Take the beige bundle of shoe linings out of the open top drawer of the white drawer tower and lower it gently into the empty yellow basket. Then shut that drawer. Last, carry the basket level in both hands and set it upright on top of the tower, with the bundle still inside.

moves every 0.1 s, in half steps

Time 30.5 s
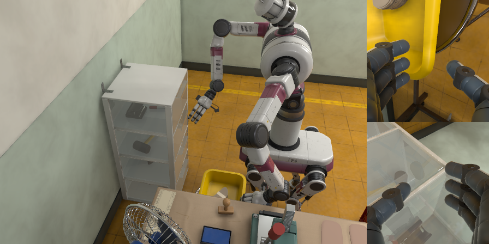C539 R513793621443564448496435424042t500470645i523529647m500529647r477529646e552685691 L574827494449583520581555481044t500532645i523470647m500470647r477470647e566709493

R560552427490494488500e498560469 Lt500495499i500503499m500503499r500503499
R558552426490494488500e500564469 Lt500499500i500501500m500501500r500501500
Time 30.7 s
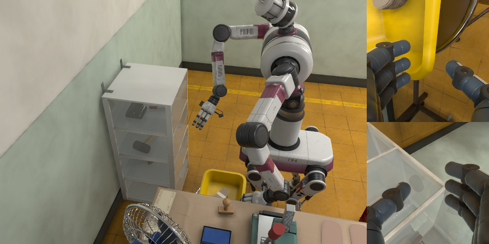C539 R520799614447564445494432426042t500470645i523529647m500529647r477529646e551691688 L573827494449583520581555481041t500530645i523471646m500471646r477471646e566709493

R558554426490494488500e503566466
R558554426490494488500e508566463
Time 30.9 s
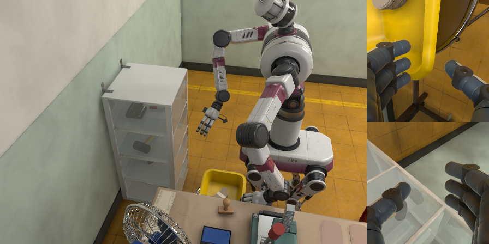C539 R526804606451565441493430429042t500470645i523529647m500529647r477529646e552698684 L574827494449583520581555481041t500530645i523471647m500471647r477471646e566709493

R560552427492494488500e512566464
R560552428492494488500e514566462
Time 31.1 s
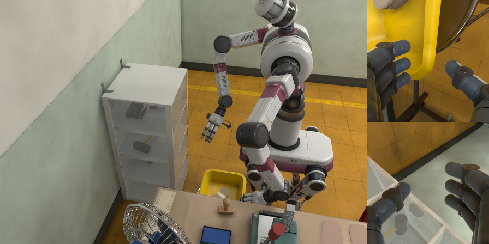C539 R532810598455565439492429430042t500470645i523529647m500529647r477529646e553705680 L574827494449583520581555481042t500530645i523471647m500471647r477471646e566709493

R560554428490494488500
R558554426490492488500e524576472
